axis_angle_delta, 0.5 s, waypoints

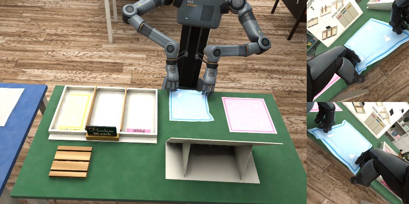R 571 -82 830, -8 -3 -100, 96 27 -9, 44, tips 17 16 124, 26 77 125, 6 77 125, -15 77 121. L 553 105 830, -9 0 -100, -99 -10 9, 44, tips 17 -17 123, 26 -77 125, 6 -77 124, -15 -77 121. Base. Camera 1618 -32 1825, -66 -10 -74, -20 98 4

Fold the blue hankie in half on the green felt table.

right position: -0.1 -0.1 -0.6; gripper: 4.4; thumb: 0.0 0.0 0.0; index: 0.0 -0.1 0.0; middle: 0.0 -0.1 0.0
left position: 0.0 0.0 -0.6; rotation: -0.75 -0.12 0.66 0.1; thumb: 0.0 0.0 0.0; index: 0.0 0.0 0.0; middle: 0.0 0.0 0.0; ring: 0.0 0.0 0.0
